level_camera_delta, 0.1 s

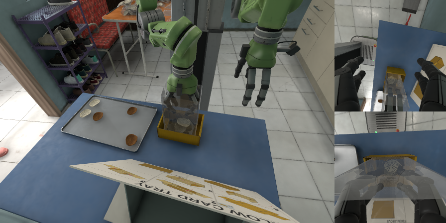R 32 431 417, 0 100 0, 96 0 -27, 32, tips 19 -25 146, 18 23 146, -18 23 146, -18 -24 146. L 234 339 411, 0 100 0, -11 0 -99, 120, tips 19 68 146, 18 -68 147, -18 -68 147, -18 68 146. Base. Camera 555, -4 73 68, 100 5 0

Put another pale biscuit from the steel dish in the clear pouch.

R500470500500500500468t500529488i500461480m500461480r500539481 L500500500500500500501t500500500i500500500m500499500r500499500 B500500500
